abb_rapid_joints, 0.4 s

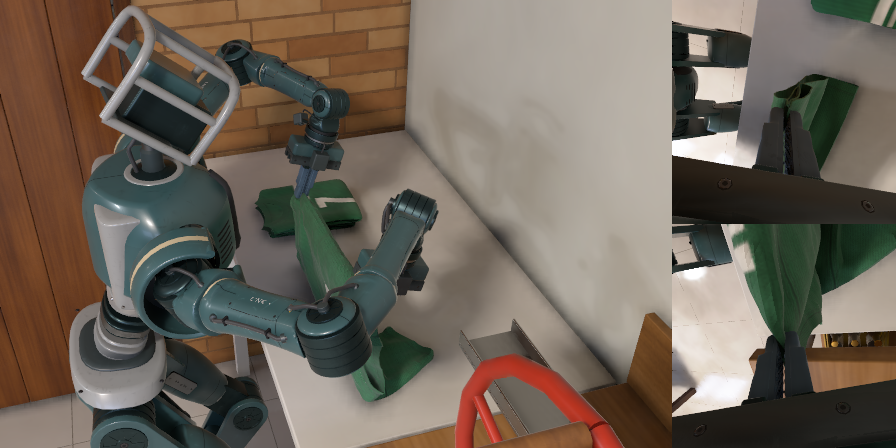R joints 119 58 -107 112 -59 103 -37, 344 -260 1000, -31 -1 -95, 95 1 -31, 4. L joints 116 46 -103 114 126 -96 -22, 332 171 998, -32 0 -95, 95 2 -32, 4. Torso joints 325. Base. Camera -5 -1207 1863, 24 80 -56, 96 -29 -1
T_ROB_R: MoveAbsJ [119.1,58.4,-107.1,112.3,-58.8,103.1,-37.0], vmax, fine, tool0;
T_ROB_R: g_MoveTo 4.3;
T_ROB_L: MoveAbsJ [115.7,45.6,-102.6,113.9,125.8,-96.2,-22.3], vmax, fine, tool0;
T_ROB_L: g_MoveTo 4.0;
Set_torso [325.3];
Set_base [0.0,0.0,0.0];

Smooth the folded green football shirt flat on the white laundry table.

T_ROB_R: MoveAbsJ [115.3,55.5,-108.4,107.7,-59.6,102.6,-39.5], vmax, fine, tool0;
T_ROB_R: g_MoveTo 5.6;
T_ROB_L: MoveAbsJ [113.1,43.6,-105.2,109.6,125.4,-95.6,-25.7], vmax, fine, tool0;
T_ROB_L: g_MoveTo 5.2;
Set_base [-0.1,0.0,0.0];
